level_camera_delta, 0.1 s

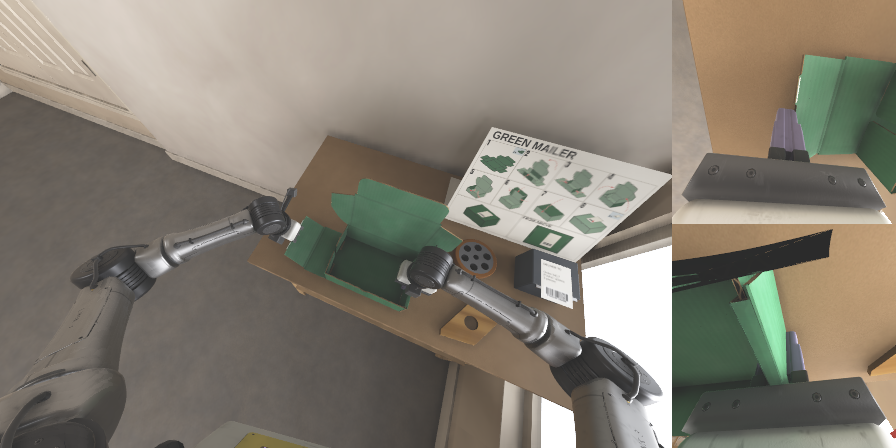R 212 665 144, -1 100 0, 92 1 -40, 9. L -138 643 298, 17 97 19, 88 -6 -47, 0. Base. Head 12 63. Camera 691, 0 89 46, 100 0 0

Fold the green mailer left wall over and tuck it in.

R500506498500500500498 L521485491485499494514 B500500500 E500500
